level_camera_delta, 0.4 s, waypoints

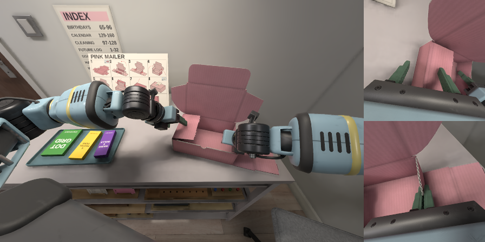R 213 398 318, 18 78 60, 96 0 -28, 2. L -24 346 364, 47 78 43, 88 -39 -26, 72. Base. Camera 428, 0 67 74, 100 0 0

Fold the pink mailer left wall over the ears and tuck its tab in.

R499508500500500499498 L518509496503500511488 B500500500
